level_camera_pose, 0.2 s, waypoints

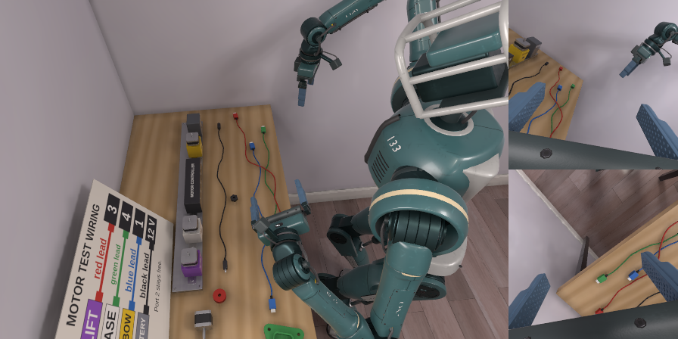R 158 698 907, 0 100 0, -35 0 -94, 110. L 39 683 483, -11 7 99, 90 -41 13, 110. Base. Camera 936, -2 77 64, 100 2 0
R539674477500600500465500406110 L510671371489507599590459513110 B500500500

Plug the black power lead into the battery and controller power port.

R540674478499600500462500407110
